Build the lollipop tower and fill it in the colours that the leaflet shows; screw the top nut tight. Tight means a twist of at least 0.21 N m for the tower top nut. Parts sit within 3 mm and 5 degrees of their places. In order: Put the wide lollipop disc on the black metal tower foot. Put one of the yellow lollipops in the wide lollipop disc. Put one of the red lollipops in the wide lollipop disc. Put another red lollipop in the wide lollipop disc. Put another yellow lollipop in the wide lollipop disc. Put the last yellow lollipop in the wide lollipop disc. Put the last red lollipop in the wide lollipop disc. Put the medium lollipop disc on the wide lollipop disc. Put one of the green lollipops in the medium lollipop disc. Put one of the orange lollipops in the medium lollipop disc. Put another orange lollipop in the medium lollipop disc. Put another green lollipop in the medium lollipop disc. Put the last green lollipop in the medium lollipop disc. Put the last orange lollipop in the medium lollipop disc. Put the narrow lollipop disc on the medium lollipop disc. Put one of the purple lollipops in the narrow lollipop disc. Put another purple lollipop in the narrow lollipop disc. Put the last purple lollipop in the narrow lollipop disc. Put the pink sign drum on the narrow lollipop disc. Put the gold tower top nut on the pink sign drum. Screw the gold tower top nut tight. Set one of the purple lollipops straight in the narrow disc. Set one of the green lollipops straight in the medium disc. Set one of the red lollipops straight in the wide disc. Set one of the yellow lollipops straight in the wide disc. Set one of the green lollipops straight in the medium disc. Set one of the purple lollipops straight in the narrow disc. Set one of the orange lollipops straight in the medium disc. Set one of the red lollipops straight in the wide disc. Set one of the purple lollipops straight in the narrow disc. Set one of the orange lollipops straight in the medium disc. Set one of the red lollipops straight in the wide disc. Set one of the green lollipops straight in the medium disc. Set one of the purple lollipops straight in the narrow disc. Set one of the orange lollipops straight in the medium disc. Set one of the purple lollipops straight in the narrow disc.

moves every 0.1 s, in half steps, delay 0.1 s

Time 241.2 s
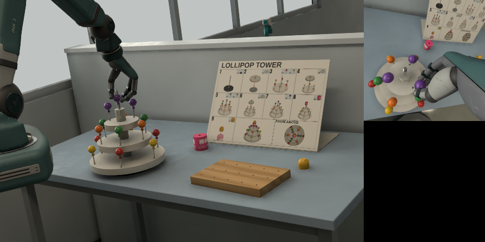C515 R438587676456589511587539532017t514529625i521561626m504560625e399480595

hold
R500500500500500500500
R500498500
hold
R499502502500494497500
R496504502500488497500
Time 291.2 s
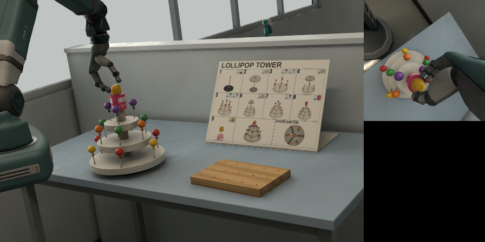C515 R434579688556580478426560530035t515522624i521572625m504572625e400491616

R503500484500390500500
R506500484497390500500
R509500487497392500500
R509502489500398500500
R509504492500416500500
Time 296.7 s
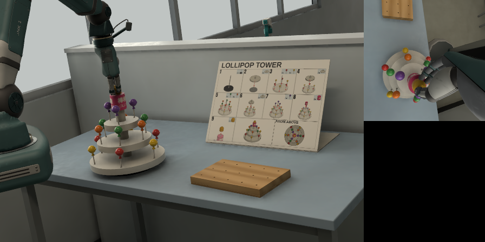C515 R437580686501580561499561420018t515533624i521565625m504567624e399484604

R497504500499522502500
hold
hold
R502504501500500500500t502504499
Rt501501500i500499500
Rt500499500i500501500m500501500
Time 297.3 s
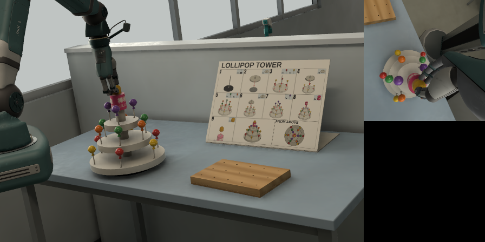C515 R436580686514580559482561423018t515533624i521565625m504567624e399484604

Rt500497500i500503500m500503500
Rt500495500i500506500m500506500
Rt501490500i500507500m500504500
Rt501488501i500504500m500502501
R500500500
R500498500500498500500t500497501
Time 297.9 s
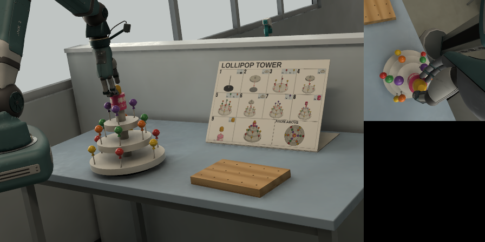C515 R436580686514580559482560422035t515522624i521572625m504572625e399484605

R501498498500484500500t500501500
R506498500500466500500
R510498501500438500500
R513498503500414500500
R513498506500400500500
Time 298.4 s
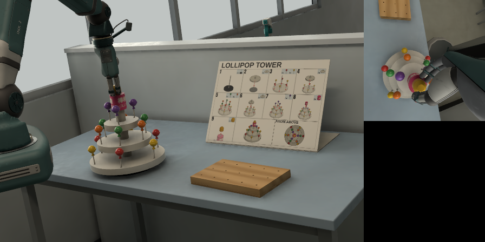C515 R437580686493580560509560421035t515522624i521572625m504572625e400484604

R513498509500394500500
R511498512500390500500
R508500512500390500500
R504500514500390500500
R503498515500388500500
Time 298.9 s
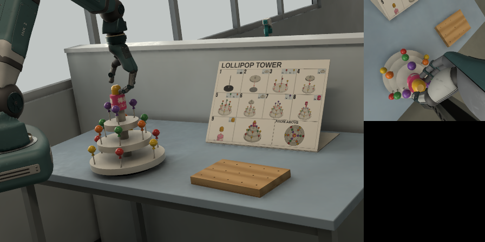C515 R438579688446580526572560465035t515522624i521572625m504572625e404487608

R500500516500390500500
R495500515503390500500
R491500513503390500500
R490500512500390500500
R487500510500390500500
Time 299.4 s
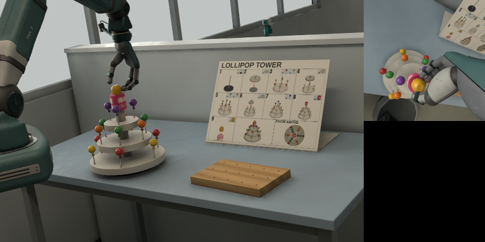C515 R437579690450580467567560544035t515522624i521572625m504572625e408492615

R486500507500388500500
R485500503500388500500
R484498500500390500500
R484500497500390500500
R484500494500390500500
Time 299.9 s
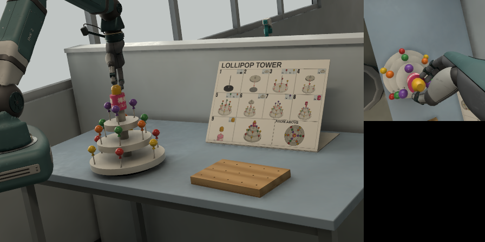C515 R435579690509580441488560579035t515522624i521572625m504572625e405495620

R487498491500390500500
R489498488500390500500
R492500485500388500500
R495500485500390500500
R497500485499390502500
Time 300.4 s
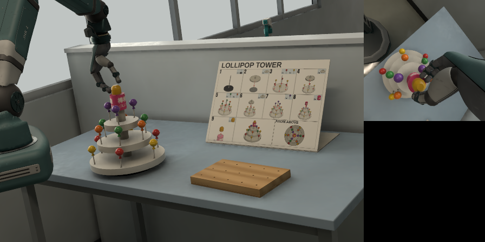C515 R434579688554580473429560537035t515522624i521572625m504572625e401491617

R500500484499390502500
R503500484500390500500
R506500484500390500500
R509502487500394500500
R511502491500404500500
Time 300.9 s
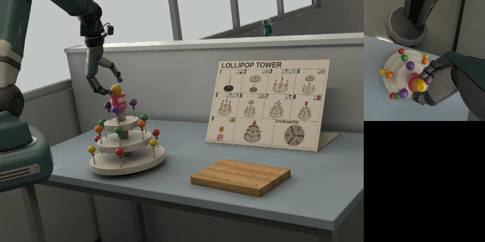C515 R434579687552580531432560459035t515522624i521572625m504572625e398486609

R510502495500428500500
R507502495499454502500
R504500498499478502500
R500500500500494500500
hold
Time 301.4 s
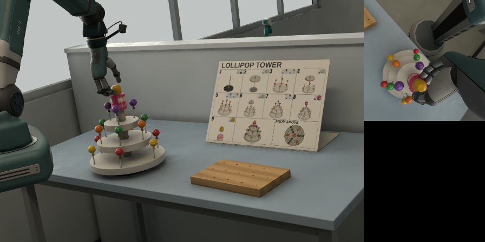C515 R436580686531580551458560432035t515522624i521572625m504572625e398484606

hold
Rt500505500i500495500m501495500
hold
Rm500495500
Rt500504500i500495500m499500500
Rt500504500i500499500m500501500
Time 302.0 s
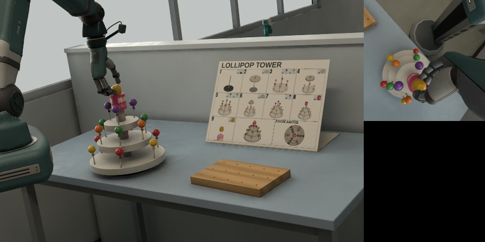C515 R435580686531580551458560432027t515526624i521568625m504569626e398484606

Rt500504500
Rt500504500i500501500
Rt500504500
Rt500501499i500497499m500498499
Rt500505498i500494498m500497499
R500500500500502500500
R499500502500516500500
R497500503500534500500
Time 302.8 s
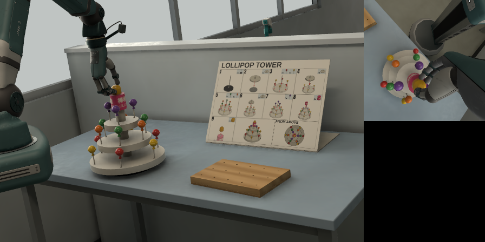C515 R435580686533580551457560433021t515531624i522566625m504569625e398484606

R493502508500562500500i499497500
R491502511500586500500m500497499
R491504513500602500500t502503500
R493504518500608500500
R497504519500612500500
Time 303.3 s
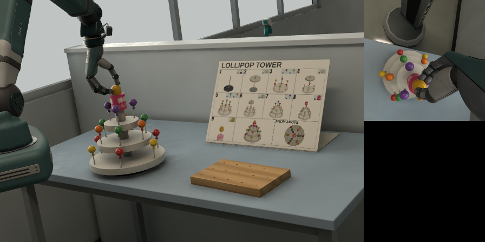C515 R434580687558580517423560477020t515532624i521565625m504569625e398486610

R501504520500612500500
R504502517500612500500t501504499
R508504515501612498500m500498500
R512504513501612498500
R515504510500612500500
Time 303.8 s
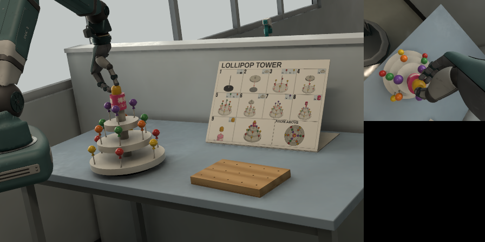C515 R434580689544580459441560554019t515532624i521565625m504567625e401492618

R516504509500612500500
R517504504501612498500
R518502500501612498500
R518502497500612500500
R518504494500610500500
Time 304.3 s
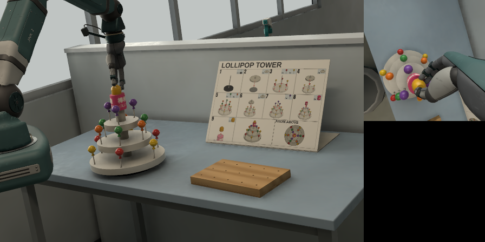C515 R436580690487580441517560578019t515532624i521565625m504568625e406495620

R516504490500610500500
R513502488500612500500
R510502485500612500500
R509502484500612500500
R504502483500612500500
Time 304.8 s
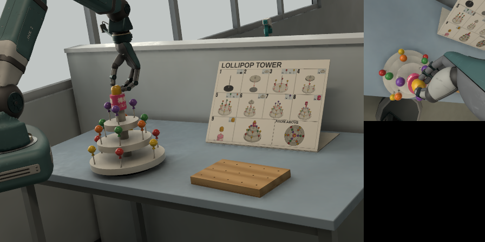C515 R438580689443580481576560525019t515532624i521565625m504567625e408492615

R502502483500610500500
R499502483500610500500
R493502484500612500500
R492502485500612500500t503504499i500497499
R489502488500610500500
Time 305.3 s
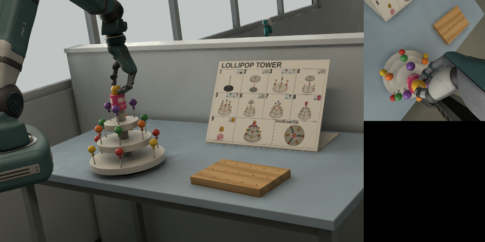C515 R438580687455580540560560448019t514532624i521565625m504567625e404486607

R487502491499610502500t503505499
R485502495499604502500
R486502498499594502500
R490502499500570500500
R493502502500544500500
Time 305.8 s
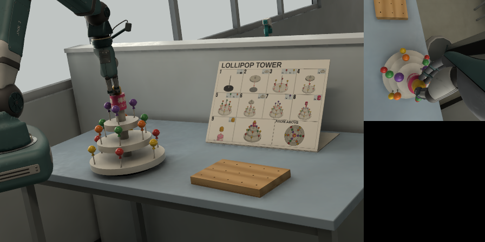C515 R436580686505580560493560421018t515532624i521564625m504567625e399484604

R497502503499522502500
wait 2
Rt501503500i500498500
Rt500501500i500499500
Rt500499500i500501500m500501500
Rt500497500i500503500m500504500
Rt500495500i500506500m500506500
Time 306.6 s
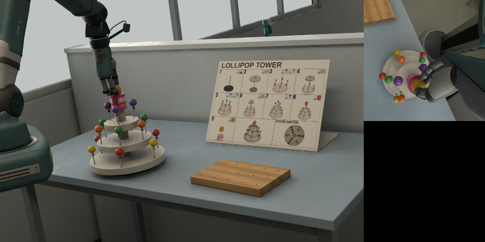C515 R436580686514580559481560422019t515531624i521565625m504567625e399484604

Rt501491500i500507500m500504500
R502502501t501489500i500504500
Rt501492500
R500498500500496500500t500497500
R503498500500484500500t500501500
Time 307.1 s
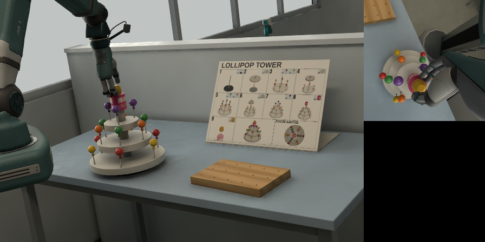C515 R436580686514580558482560422036t515520624i521571625m504571625e399484605

R507498501500466500500
R510498501500440500500
R511496502500416500500
R513496506500400500500
R513498509500392500500
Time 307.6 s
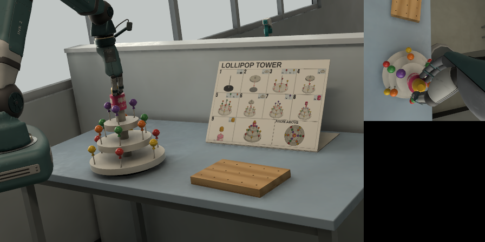C515 R437580687482580557523560423034t516522624i521571625m504571625e400484604

R511500512500390500500
R510500513500390500500
R505500515501388498500
R503500515503388500500
R498500514500390500500
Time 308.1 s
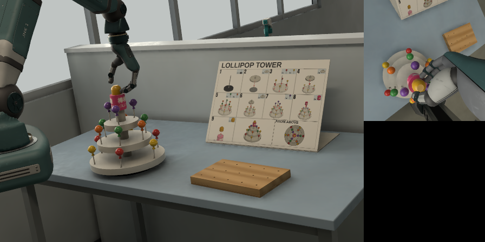C515 R438580689442580514577560481034t516522624i521571625m504571625e405488609

R495500515500390500500
R493500515500390500500
R490500512500388500500
R487500510500388500500
R485500505500390500500
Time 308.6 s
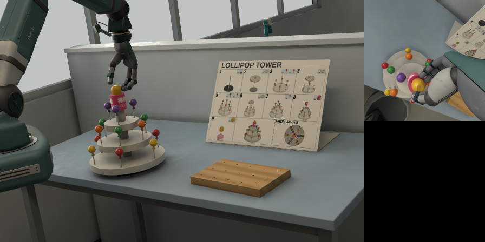C515 R437579690458580457556561557034t516522624i521571625m504571625e408494617

R485498503500390500500
R484498500500390500500
R484500497500390500500
R484500494500388500500
R487500491500390500500
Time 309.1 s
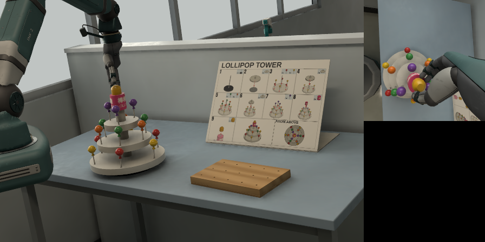C515 R435579690515580442480560577034t516522624i521571625m504571625e405495620

R489500488500390500500
R492498485500390500500
R495498485500388500500
R497500485500390500500
R500500484500390500500
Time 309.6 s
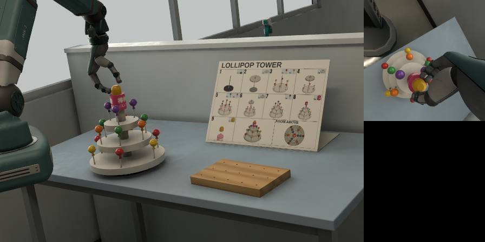C515 R434579688558580484423560522034t516522624i521571625m504571625e400490616

R504500483499390502500
R507500485499390502500
R510502488500396500500
R511502491500406500500
R508502494500428500500
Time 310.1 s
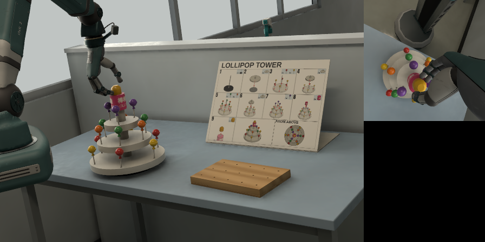C515 R435580686545580540440560448034t516522624i521571625m504571625e398485608

R505502497500454500500
R503500500500478500500
R501500498
hold
R500500500500500500500
hold
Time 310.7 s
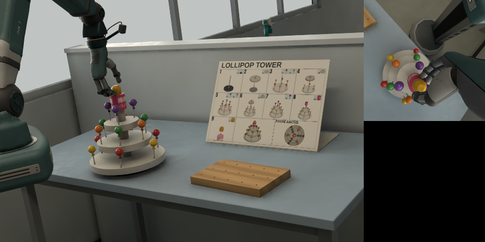C515 R436580686532580552458560432034t516522624i521571625m504571625e398484606

Rt500504500i500496500m500496500
hold
Rm500496500
Rt499503500i500496500m500501500
Ri500496500
Rt500502501i500501500
R500500500t500503501
hold
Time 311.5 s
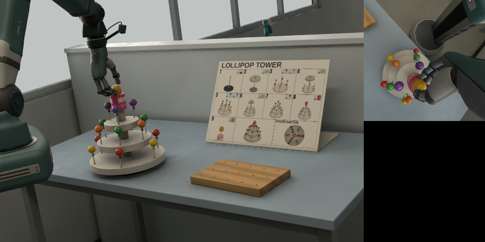C515 R435580686532580551458560432027t515527624i521567625m504570625e398484606

Rt500505500
Rt500505500
Rt500502499
Rt500505498i500497499m500498499
R500500500499502502500t500507497i500496499
R497502500499516502500t500506498
R495502503500534500500
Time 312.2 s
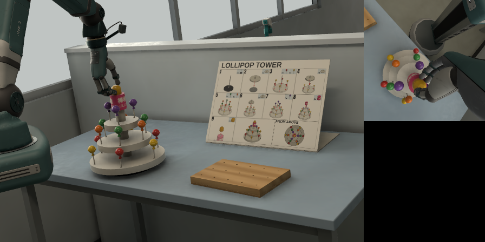C515 R435580686532580551458560432022t515531624i521568625m504570625e398484606

R492502506500560500500t501505499
R489504509500584500500
R490504512500600500500
R491504513500606500500i499499500
R495504515500608500500
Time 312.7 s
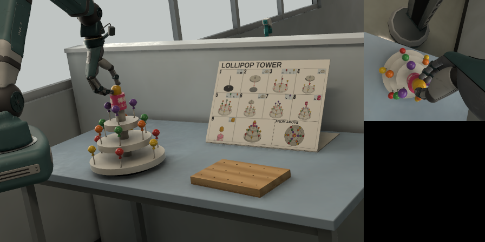C515 R434580687556580523426560469020t514532624i522566624m504569624e398486610

R500504516500610500500t503505499
R501504517500610500500
R505504515500612500500
R510504513500612500500
R511504512500610500500
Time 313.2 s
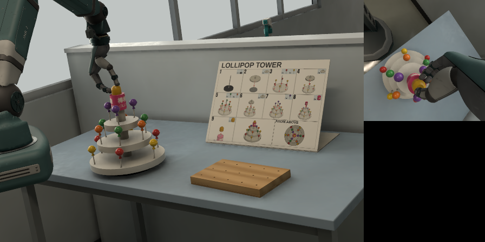C515 R434580689549580465435560546020t514532624i521566625m504569624e401492618

R513504509500610500500
R516504506501610498500
R517504504501610498500
R517504499500610500500
R517504496500612500500
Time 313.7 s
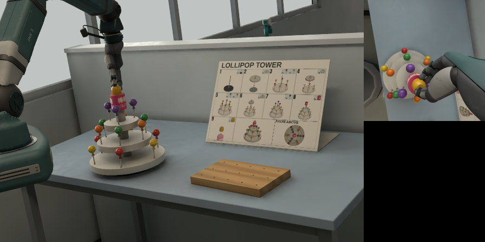C515 R435580690496580440505560580020t514532624i521566625m504569624e406496620

R515504495501610498500
R513504490501608498500
R509504489500600500500
R508504491500576500500
R504504493500550500500
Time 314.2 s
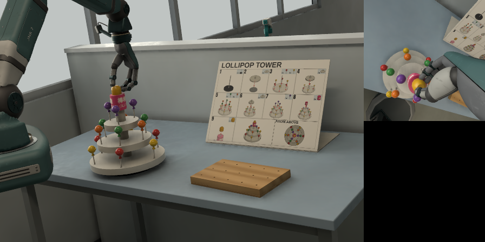C515 R437580690448580470569560540020t514532624i521566625m504569624e408493616

R501504496500526500500
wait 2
Rt502503500
Rt501501500i500499500
Rt500499500i500501500m500501500
Rt500497500i500504500m500504500
Rt500495500i500506500m500506500
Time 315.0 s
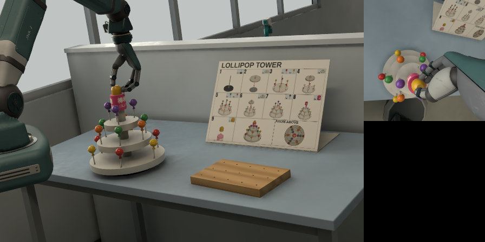C515 R438580689442580483577560523021t514531624i521566625m504569624e408492614

Rt501490500i500506500m500503500
Rt502489500i500503500m500500501
Rm500499501
R500498500501498498500t501497501i500501501
R499496502505486497500
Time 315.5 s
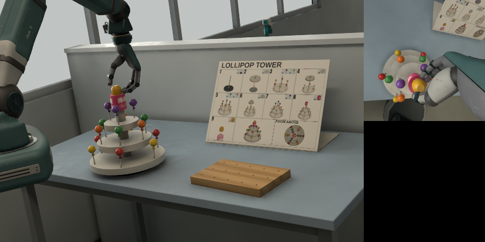C515 R437581689442580483577560523037t515520624i521572625m504573625e408492614

R497494500512470492500t500501500
R494490500520448486500
R493490499525434480500
R493492499525428474500
R491496498523428470500
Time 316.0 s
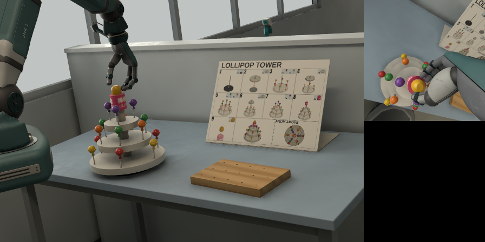C515 R437579689458588476568547556037t515520624i521573626m504573625e404487609

R491500498522428466500
R490502497521430463500
R488504495520430459500
R487506494518432455500
R487510494518436452500
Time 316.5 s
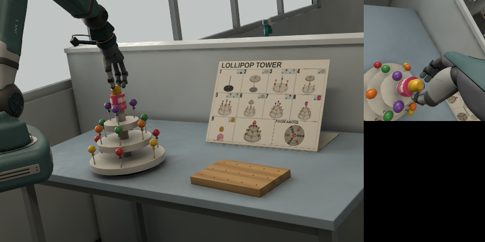C515 R436580689506598482525516596037t515520624i521573626m504573625e397481599

R488514492515440452500
R491514492511454459500
R494512495506470471500
R497506500505484485500
hold
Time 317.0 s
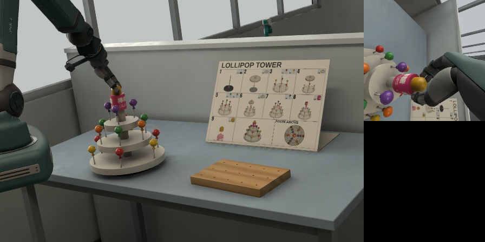C515 R436582688546588505481504598037t515520624i521573626m504573625e394479593

R500500500500500500500
hold
Rt500504500i500494500m500495500
hold
Rt500504500i500494500m500495500
Rt500504500i500494500m500495500
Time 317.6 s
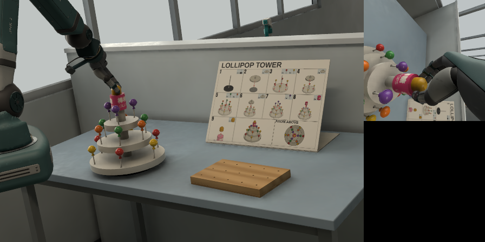C515 R436582688548587507480504598030t515523624i521568626m504569625e394479593

Ri500499499m500495500
Rt500499500m500495500
Rm500498500
Rt500510498i500490498m500498499
Rt501519496i500485497m500495498
Rt501517496i500487497
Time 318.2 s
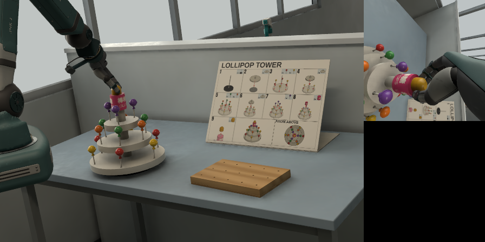C515 R435583688548587507480504598025t515525624i521566625m504564625e394479594

Rt502519495i499486496m500494497
R501500498499508507500
R503500500498518517500t502519494i499485495
R504498501498526524500t502521494i499484495m501494498
R506498500496532529500t503524493i499483495m501493498
R507498498498534527500t505527491i499482494
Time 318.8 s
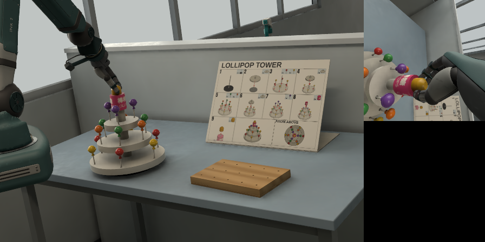C515 R435583689539592501491502600024t514525624i521565625m504563624e394479594

R507498498501536527500m501492497
R507498498502538528500
R508500497503538527500
R508500497505538525500
R507498495506538524500
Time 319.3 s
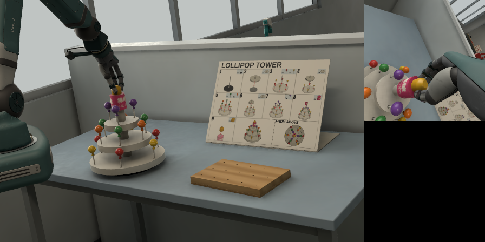C515 R436583688513599494523503597023t512527624i521565625m505563625e396480596

R507500495509538523500t509526491i499481493
R505500494510538522500
R505500494512538523500
R505500494513538522500
R504500493516538521500t511525492
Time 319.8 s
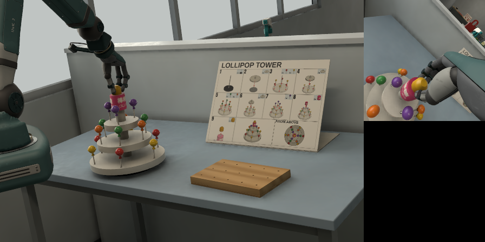C515 R436583688491600502554503584022t511527624i522565625m505564624e396480595

R504502493517538520500
R504502493520536520500
R502502491523536520500t513525492
R502502491524536518500
R502504491526534519500
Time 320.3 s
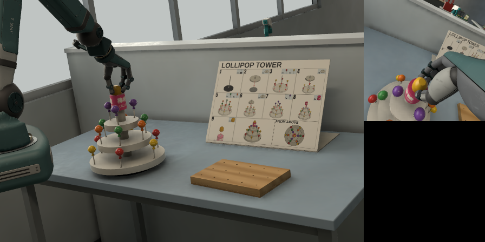C515 R436583688477594524579503562022t511528624i523565626m505564624e396479593

R501504493524528515500t512525491i497479492m500493498
R500504494518520513500
R498502496509512508500
Rt513526491m499493500
R498502499502502501500
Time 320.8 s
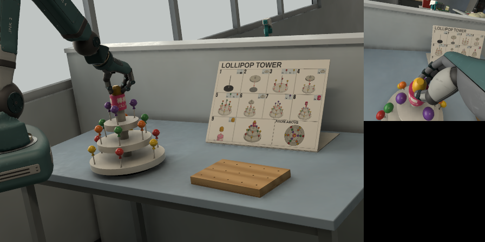C515 R437583687474586545589503545023t512527624i521566626m505564623e395478591

hold
Rt514526491m500494500
Rt511520494i500484495m500496500
Rt504507499i500494499m500499500
Rt499499500i500501500m500501500
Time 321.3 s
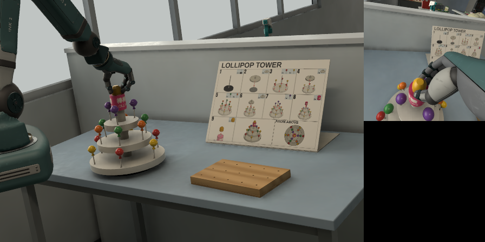C515 R437583687475585546589503545023t513526624i521566626m504563624e395478591

Rt499497500i499503500m500503500
Rt500495499i499505499m500506500
Rt502495500i500506499m500509502
Rt503497500m500510502
Ri501502500m500511503
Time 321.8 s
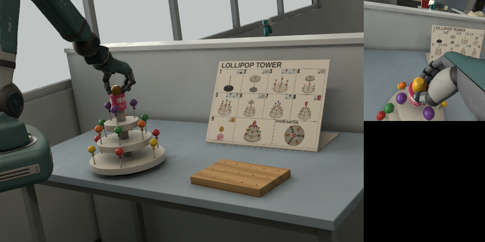C515 R436583687474585546590503544032t512522624i520571626m504567623e395478591

Rt501501500i500499500m500511503
Rt501501500
Ri500499500m500498500
Rm500494499
hold
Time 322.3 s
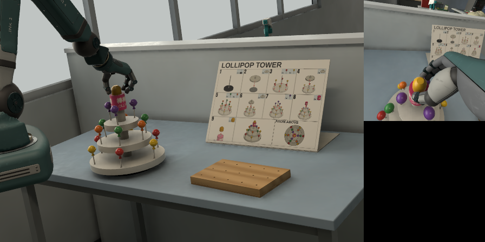C515 R436583687474585546590504544039t515521624i521572625m504578626e396478591

R500498500
R500482500
R500464500
R498452499498498499500
R496452502495492496500
